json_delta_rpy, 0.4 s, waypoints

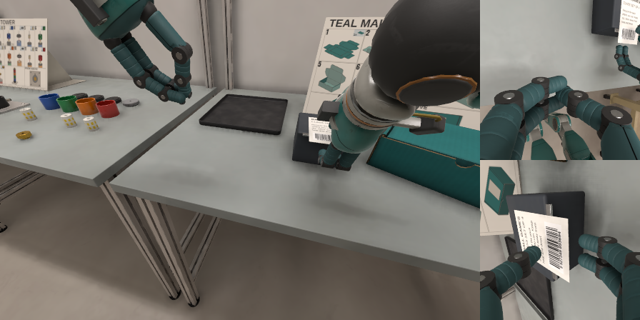R 523 -58 84, 72 0 -70, -70 0 -72, 39, tips 0 -29 145, 12 28 146, -12 27 146. L 439 185 175, 24 -42 -87, -4 -90 43, 0, tips 0 4 144, 12 -1 145, -12 -1 145. Base. Head 16 37. Camera 192 24 257, 77 22 -60, 27 -96 0

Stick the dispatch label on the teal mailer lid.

{"right": {"position": {"x": 12.2, "y": 0.0, "z": -0.5}, "rotation": {"roll": 0.1, "pitch": 0.0, "yaw": 0.1}, "grip": 0.30, "thumb": {"thumb_x": 0.0, "thumb_y": 1.9, "thumb_z": 0.0}, "index": {"index_x": 0.0, "index_y": -1.8, "index_z": 0.0}, "middle": {"middle_x": 0.0, "middle_y": -1.3, "middle_z": 0.0}}, "left": {"position": {"x": 0.0, "y": 0.0, "z": 0.1}, "thumb": {"thumb_x": 0.0, "thumb_y": -12.9, "thumb_z": -7.1}, "index": {"index_x": 0.0, "index_y": 10.3, "index_z": -5.3}, "middle": {"middle_x": 0.0, "middle_y": 10.3, "middle_z": -5.3}}, "base": {"forward": 0.2, "left": -0.1, "turn_left": 0.0}, "head": {"pan": -0.1, "tilt": 0.0}}
